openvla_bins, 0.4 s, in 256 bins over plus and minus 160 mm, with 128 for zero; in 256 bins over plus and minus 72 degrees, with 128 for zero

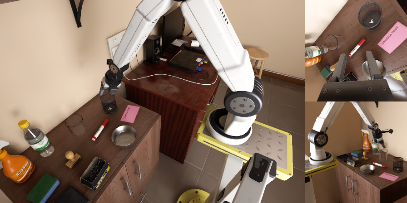R -208 -43 738, -45 47 76, 83 -10 55, 42. Camera 701, 0 -72 -69

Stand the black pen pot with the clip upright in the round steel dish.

105 136 188 148 109 86 157
